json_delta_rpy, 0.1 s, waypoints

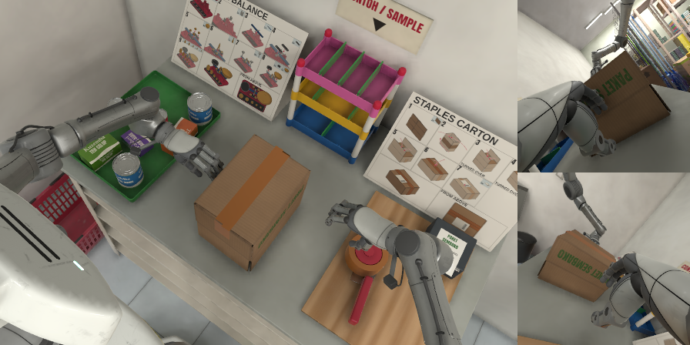R 584 -243 1017, 9 33 -94, 25 91 34, 59, tips 12 13 134, 25 89 136, 6 88 135, -12 89 131. L 593 162 912, -1 -64 -77, 1 77 -64, 60, tips 12 -13 134, 25 -88 135, 7 -89 135, -11 -89 131. Base. Camera 79 -226 2024, 46 21 -86, 50 -86 6

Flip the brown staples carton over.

{"right": {"position": {"x": -22.3, "y": 10.4, "z": 12.1}, "rotation": {"roll": 4.0, "pitch": -0.8, "yaw": 6.2}, "thumb": {"thumb_x": 0.4, "thumb_y": 0.2, "thumb_z": -0.2}, "index": {"index_x": -0.2, "index_y": 0.3, "index_z": 0.0}, "middle": {"middle_x": 0.0, "middle_y": -0.5, "middle_z": 0.0}, "ring": {"ring_x": 0.0, "ring_y": -0.1, "ring_z": 0.0}}, "left": {"position": {"x": 0.1, "y": -0.3, "z": 0.3}, "rotation": {"roll": -0.2, "pitch": -0.1, "yaw": 0.3}, "thumb": {"thumb_x": -0.4, "thumb_y": -0.3, "thumb_z": 0.0}, "index": {"index_x": 0.0, "index_y": -0.1, "index_z": 0.0}, "middle": {"middle_x": 0.0, "middle_y": -0.1, "middle_z": 0.0}}, "base": {"forward": 0.0, "left": -0.2, "turn_left": 0.0}}
